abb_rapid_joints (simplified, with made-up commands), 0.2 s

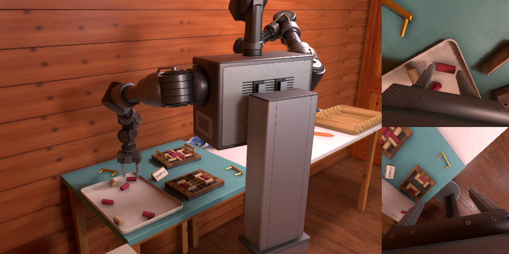R joints 120 26 -113 137 -65 12 -146, 380 -180 352, 0 0 -100, -27 -96 0, 110. L joints 79 20 -128 57 -48 12 -71, 599 294 40, 0 0 -100, -45 -89 0, 55. Torso joints 914. Base. Camera -851 641 766, 86 -40 -32, -43 -90 -1
T_ROB_R: MoveAbsJ [120.1,26.3,-112.6,137.1,-64.6,12.3,-146.4], v10, fine, tool0;
T_ROB_R: g_MoveTo 110.0;
T_ROB_L: MoveAbsJ [78.8,19.7,-128.3,57.4,-48.1,11.7,-71.1], v10, fine, tool0;
T_ROB_L: g_MoveTo 54.9;
Set_torso [914.4];
Set_base [0.0,0.0,0.0];

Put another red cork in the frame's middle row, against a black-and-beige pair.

T_ROB_R: MoveAbsJ [120.1,26.3,-112.6,137.1,-64.6,12.2,-146.3], v10, fine, tool0;
T_ROB_L: MoveAbsJ [78.0,19.1,-128.5,56.0,-47.7,12.1,-71.4], v40, fine, tool0;
T_ROB_L: g_MoveTo 14.8;
